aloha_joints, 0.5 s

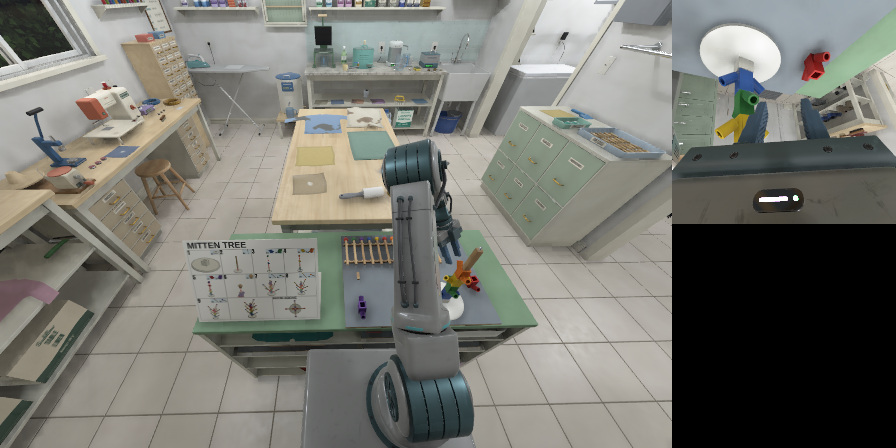R joints -5 48 -33 99 -12 56 131, 460 -262 963, -46 -41 -79, 59 -80 7, 40. Torso joints 592. Base. Camera 4 149 1605, 69 -1 -72, -1 -100 0
[-0.079, 0.841, -0.572, 1.731, -0.205, 0.981, 2.280, 0.36, 0.592, 0.000, 0.000, 0.000]

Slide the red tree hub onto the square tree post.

[0.271, 1.232, -0.543, 1.115, -0.013, 1.454, 2.368, 0.36, 0.592, 0.000, 0.000, -0.001]
